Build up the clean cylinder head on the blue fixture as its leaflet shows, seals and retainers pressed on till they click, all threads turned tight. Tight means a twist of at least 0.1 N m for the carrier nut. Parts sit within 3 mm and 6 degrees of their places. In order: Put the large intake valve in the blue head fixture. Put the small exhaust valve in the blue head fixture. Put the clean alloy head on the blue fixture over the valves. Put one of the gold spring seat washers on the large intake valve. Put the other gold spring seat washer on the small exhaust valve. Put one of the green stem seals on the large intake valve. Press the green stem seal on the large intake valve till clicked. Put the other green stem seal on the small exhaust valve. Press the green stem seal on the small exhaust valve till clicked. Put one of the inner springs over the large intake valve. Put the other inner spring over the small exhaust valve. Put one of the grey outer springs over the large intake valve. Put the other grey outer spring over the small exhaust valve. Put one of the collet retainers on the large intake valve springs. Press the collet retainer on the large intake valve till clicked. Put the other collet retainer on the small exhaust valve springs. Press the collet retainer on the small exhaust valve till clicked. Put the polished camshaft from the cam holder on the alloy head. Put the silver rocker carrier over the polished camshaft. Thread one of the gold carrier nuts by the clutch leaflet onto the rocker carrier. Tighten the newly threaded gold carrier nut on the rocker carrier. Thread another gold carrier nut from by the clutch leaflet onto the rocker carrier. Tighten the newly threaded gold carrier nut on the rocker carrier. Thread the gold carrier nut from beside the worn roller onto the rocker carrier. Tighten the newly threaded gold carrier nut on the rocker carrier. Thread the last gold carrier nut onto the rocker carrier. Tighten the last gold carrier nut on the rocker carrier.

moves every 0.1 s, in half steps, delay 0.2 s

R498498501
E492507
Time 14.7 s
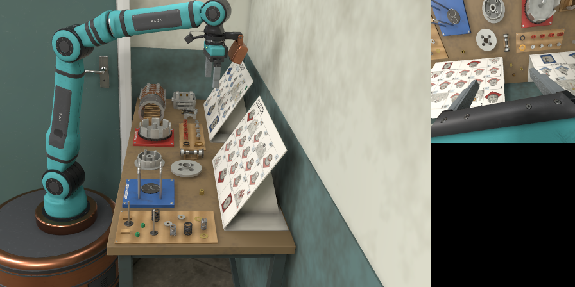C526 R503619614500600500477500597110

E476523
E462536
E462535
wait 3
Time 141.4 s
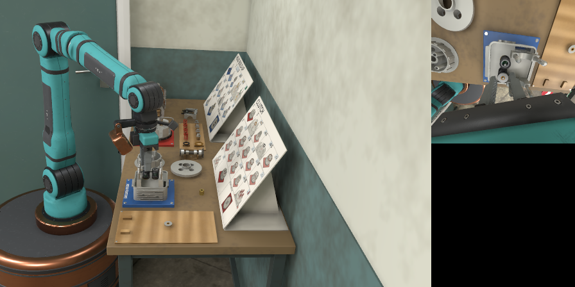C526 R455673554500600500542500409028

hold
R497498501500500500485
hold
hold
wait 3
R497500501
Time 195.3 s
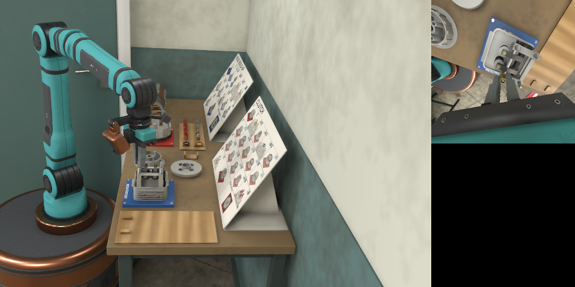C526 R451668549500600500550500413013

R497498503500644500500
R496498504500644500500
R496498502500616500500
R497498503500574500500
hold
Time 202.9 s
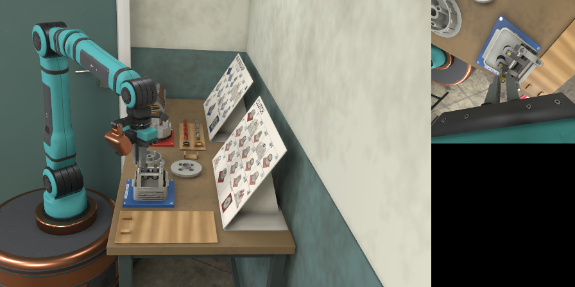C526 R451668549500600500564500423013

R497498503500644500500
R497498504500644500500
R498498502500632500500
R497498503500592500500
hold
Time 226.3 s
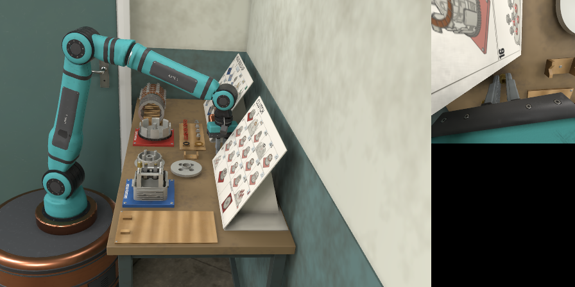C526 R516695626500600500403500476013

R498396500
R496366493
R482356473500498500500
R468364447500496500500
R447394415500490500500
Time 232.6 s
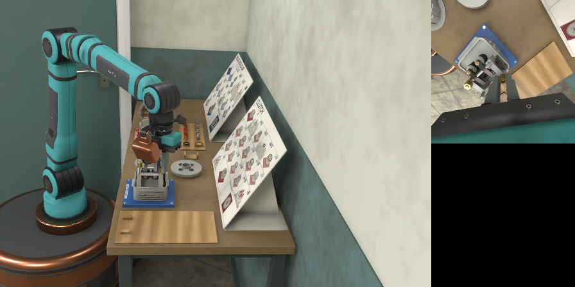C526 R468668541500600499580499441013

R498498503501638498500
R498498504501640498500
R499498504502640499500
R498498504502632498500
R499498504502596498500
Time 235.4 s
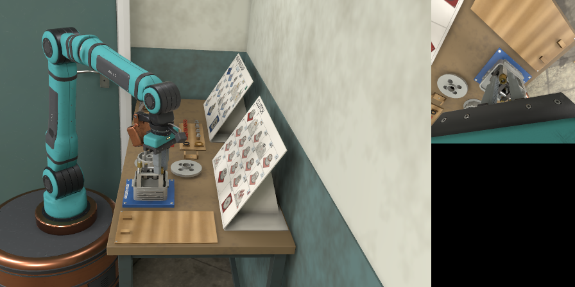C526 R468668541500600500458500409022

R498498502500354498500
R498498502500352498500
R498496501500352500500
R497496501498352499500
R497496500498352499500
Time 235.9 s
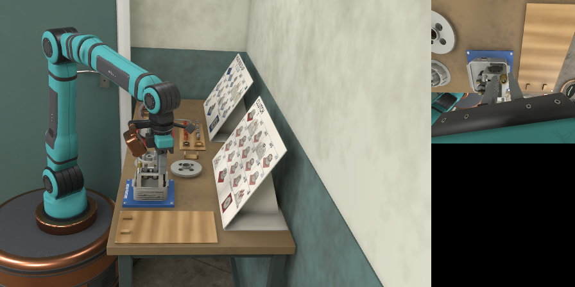C526 R468668541500600500552500415022

R497496503499354498500
R496496502498354501500
R498496501498354501500
R498498500498352500500
R498498502500352500500
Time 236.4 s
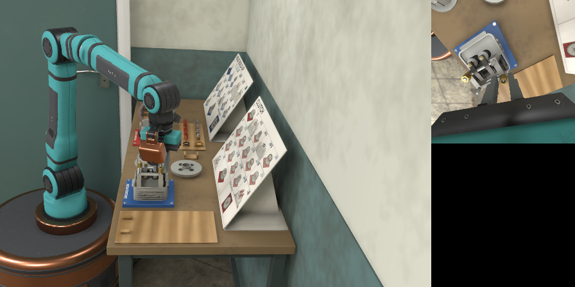C526 R468668541500600500600500501022

R497496501500352500500
R497496501500354500500
R497496500500354500500
R497496502500354500500
R496496502500352500500
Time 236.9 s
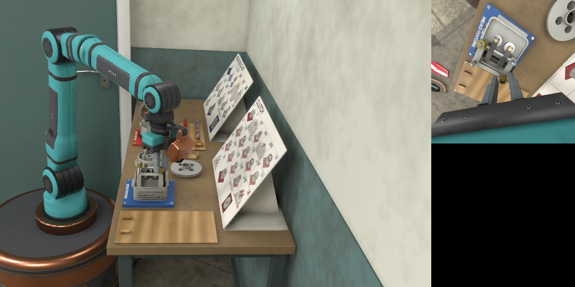C526 R468668541500600499549501587022

R498496502500352500500
R498498500500352500500
R498498502500352500500
R497498501500352500500
R499496502500354500500
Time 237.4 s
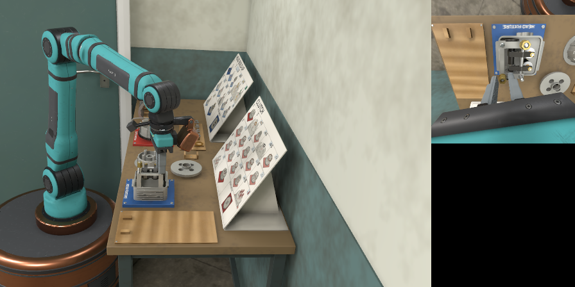C526 R468668541500600499450501587022

R499496501500356500500
R498496501500390500500
R496498501500434500500
hold
R498498502
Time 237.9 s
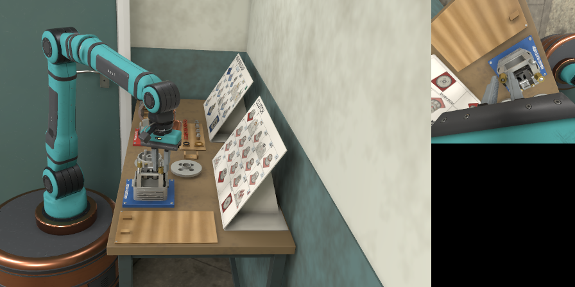C526 R468668541501600500400501510022

hold
hold
R498496502500502500478
hold
hold
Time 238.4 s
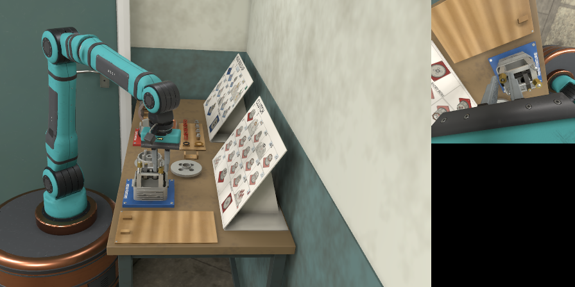C526 R468668541501600500400501504021

R496496502500500500500
R496496502500516500500
R496496500500558500500
R496496500500600500500
R496496501500630500500
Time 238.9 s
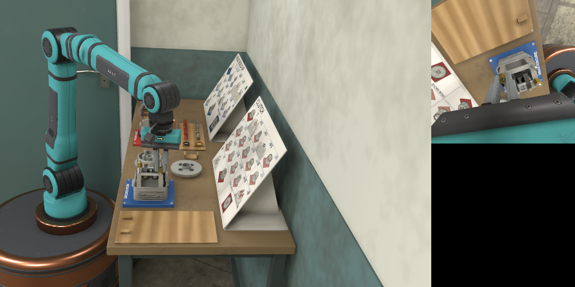C526 R468668541501600500401501513013

R496496501500640500500
R496496502502644499500
R496496501502644499500
R496496502501644498500
R495496502500644500500
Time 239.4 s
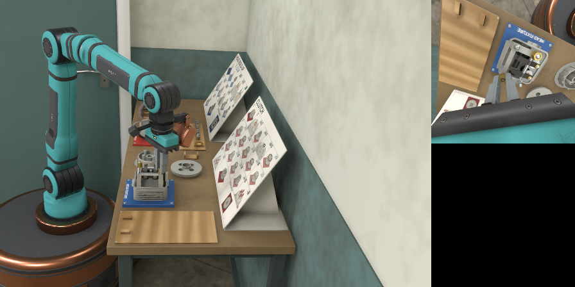C526 R468668541500600500452500588013

R495496503500644500500
R496496504500644500500
R494496503500644500500
R495496504500644500500
R495496503502644499500
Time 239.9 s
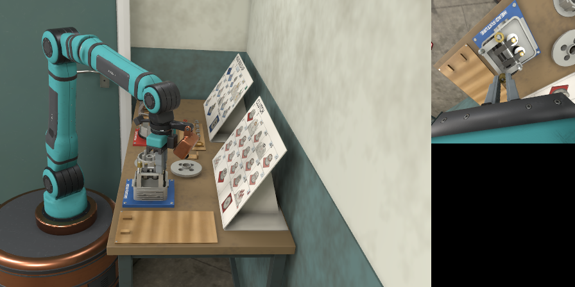C526 R468668540501600499549500587013

R495496504502644499500
R496496505503646500500
R496496504502646501500
R497496505502644501500
R496496506502644500500
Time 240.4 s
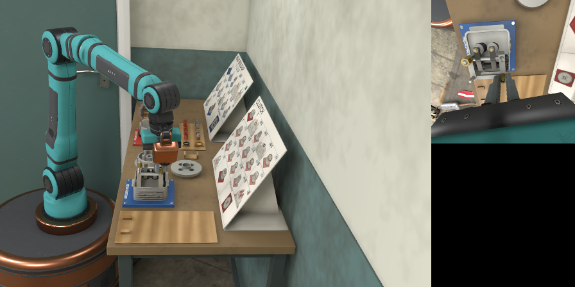C526 R468668540501600499600499505013

R497496505502644500500
R498496505502644499500
R498496504502644499500
R498496504501644499500
R499496504501644498500
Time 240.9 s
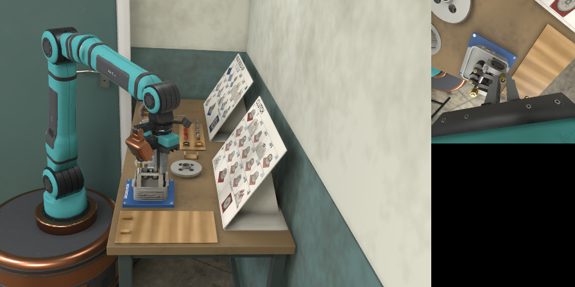C526 R468668540500600499558499418013

R498496504501644498500
R499496504502644498500
R498496504502628498500
R498496502502586498500
R499496503501544497500
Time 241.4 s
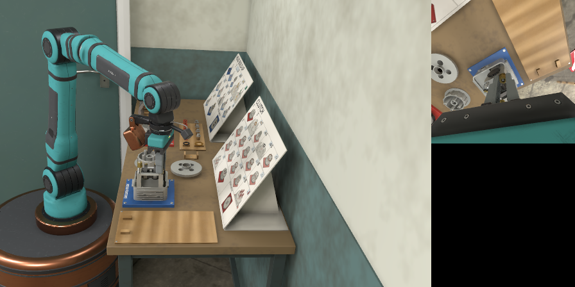C526 R468668541500600500463500407013

hold
hold
hold
R499496503500500500510
R499496503500500500509
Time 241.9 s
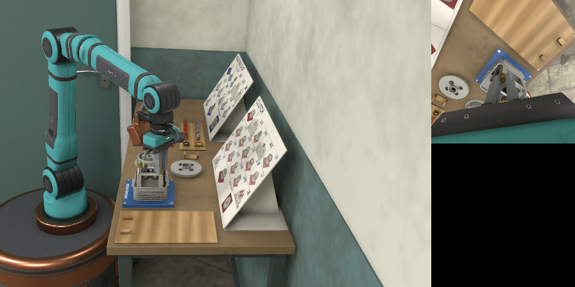C526 R468668541500600500446500416013

hold
hold
R496498500501498497500
R497498502500464500500
R497498502500418500500
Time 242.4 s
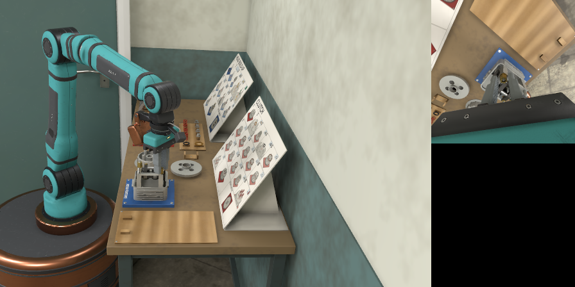C526 R468668541500600500446500416022

R498498501500378500500
R498498501500360500500
R498496500500354500500
R498496502498354500500
R498496502498352500500
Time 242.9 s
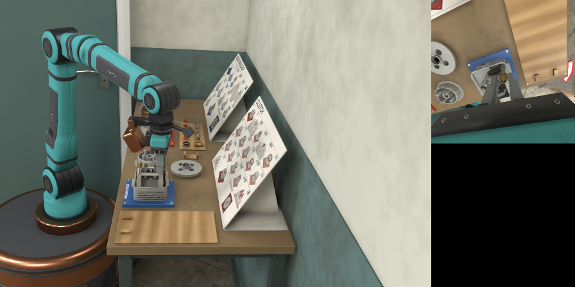C526 R468668541500600500518500402022

R497496501498352499500
R497496501500352500500
R499498501500354500500
R497498502500354500500
R497498503499354498500
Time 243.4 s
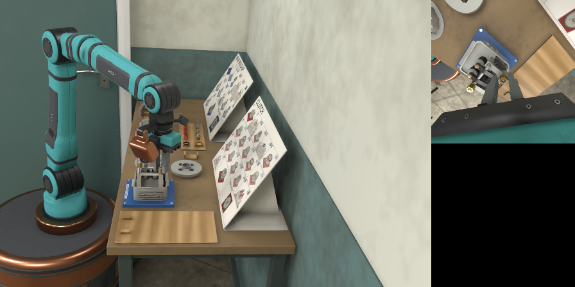C526 R468668541500600500594500466022

R496496503500352498500
R498496502500352498500
R498496501500352500500
R497498501498354499500
R497498500498354499500
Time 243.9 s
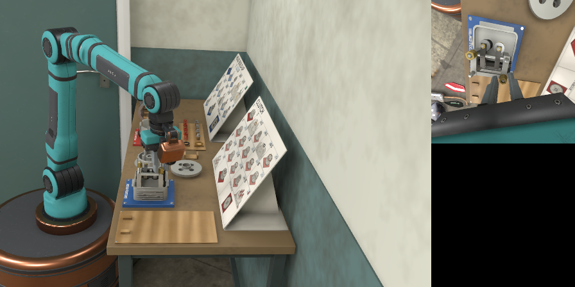C526 R468668541500600500577500564022

R498498501499354498500
R498496501500352500500
R498496501500352500500
R498496502500352500500
R498498502500352500500
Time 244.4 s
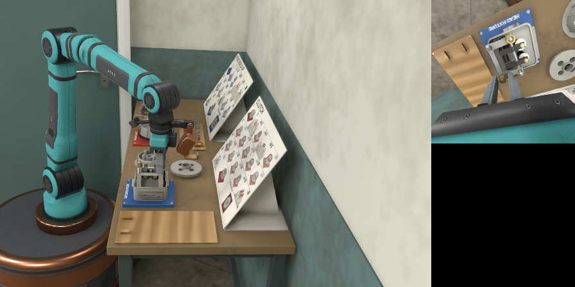C526 R468668541500600500484500599022

R497498501500354500500
R497498501500354500500
R497496500500354500500
R497496502500382500500
R497496503500426500500
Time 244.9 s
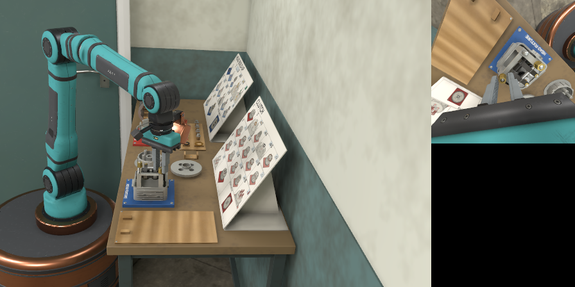C526 R468668541501600500407501537022

R498498502
hold
hold
hold
R496496502498500500478
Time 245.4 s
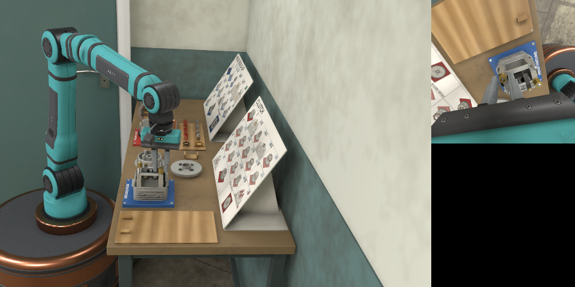C526 R468668541500600500400500505022

hold
hold
hold
R496496502500510500500
R496496502500550500500
R496496502500592500500
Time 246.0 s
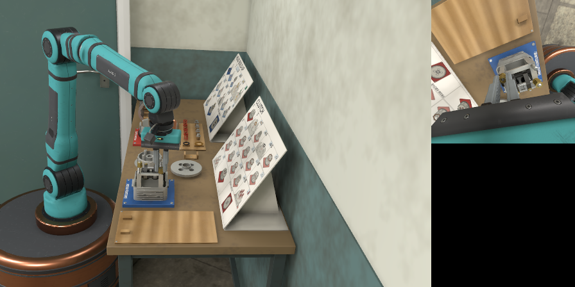C526 R468668541500600500400500506013

R496496502500626500500
R496496501502638499500
R496496502502642499500
R496496501502644499500
R494496503500644500500
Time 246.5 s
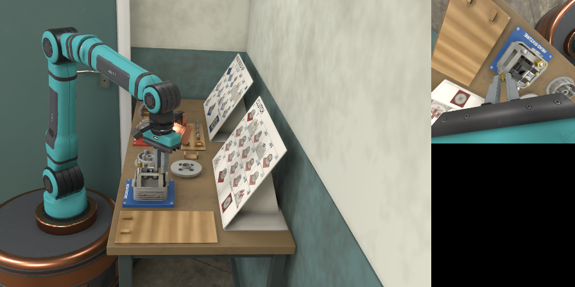C526 R468668541500600500433500574013

R495496501500644500500
R495496502500644500500
R494496503500644500500
R494496504500644500500
R495496504500644500500
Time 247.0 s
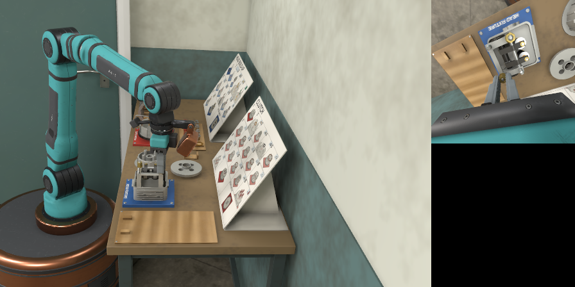C526 R468668541500600500527500596013

R494496505500644500500
R494496505500644500500
R495496506500644500500
R495496504502644501500
R496496505502644501500
